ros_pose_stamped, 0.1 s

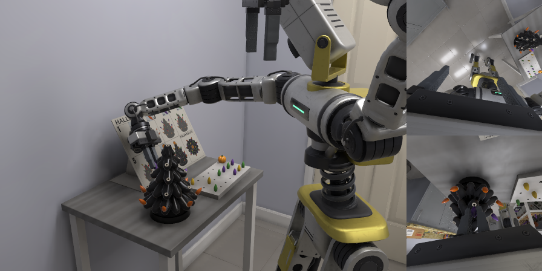R 484 -325 143, -31 55 -78, -68 -70 -22, 12. L 280 195 591, 0 0 -100, 0 -100 0, 110. Base. Camera 480 864 669, -13 -93 -34, -99 14 0
right_pose: {position: {x: 0.4843, y: -0.3246, z: 0.1426}, orientation: {x: -0.886, y: 0.322, z: 0.252, w: 0.218}}
right_gripper: {position: 0.0124}
left_pose: {position: {x: 0.2802, y: 0.1949, z: 0.5907}, orientation: {x: 1.000, y: 0.000, z: 0.000, w: 0.000}}
left_gripper: {position: 0.1100}
base: {forward: 0.0000, left: 0.0000, turn_left: 0.000}

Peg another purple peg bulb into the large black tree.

right_pose: {position: {x: 0.4832, y: -0.3240, z: 0.1413}, orientation: {x: -0.886, y: 0.323, z: 0.251, w: 0.218}}
right_gripper: {position: 0.0004}
left_pose: {position: {x: 0.2803, y: 0.1949, z: 0.5906}, orientation: {x: 1.000, y: 0.000, z: 0.000, w: 0.000}}
